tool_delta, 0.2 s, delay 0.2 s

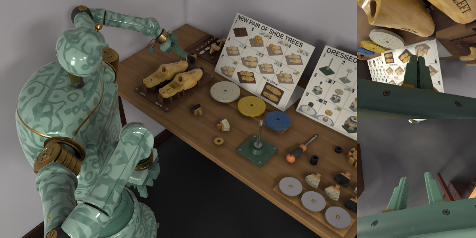R -143 863 592, 0 100 0, 34 0 94, 30. L -32 983 1407, 70 70 -9, 13 0 99, 2. Base. Camera 1982, -4 71 71, 100 6 0

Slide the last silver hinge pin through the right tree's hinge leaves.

R499500500 L500500501500500500498 B472459499
